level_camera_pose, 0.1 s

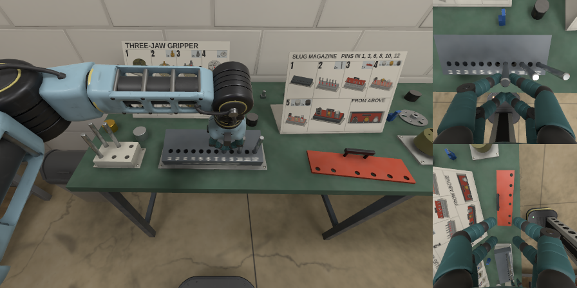R 500 208 328, 1 100 8, -10 9 -99, 26, tips 19 -21 131, 19 21 131, -19 21 131, -19 -21 131. L 23 382 331, 0 94 33, 100 1 -1, 8, tips 19 13 130, 19 -11 130, -19 -4 131, -19 6 130. Base. Head 0 50. Camera 554, 0 77 64, 100 0 0
R625552332501600508490509401026t500500500i500500500m500500500r500500500 L506595333500594533600501499008t500500500i500500500m500500500r500500500 B500500500 E500500

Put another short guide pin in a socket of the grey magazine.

L506597333500594533600501498000t500483492i500527484m500527482r500473483
